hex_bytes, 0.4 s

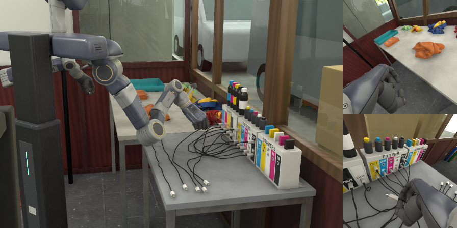R 145 580 1763, 23 92 33, 69 9 -72, 0, tips 17 38 106, 19 52 107, 6 45 63, -10 42 56, -22 42 51. L -438 497 2117, 26 97 -4, -16 0 -99, 7, tips 18 -31 106, 18 -63 108, 7 -44 74, -10 -40 66, -21 -40 59. Base. Camera 692, 0 28 96, 100 0 0

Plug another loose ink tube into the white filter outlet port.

882D9381065A83ACF2FE97EB7A684F7EE84784A8007FF7F380080A7F1800800800804800801800800800ED7800800800800800800800800800800800800800800800800800800
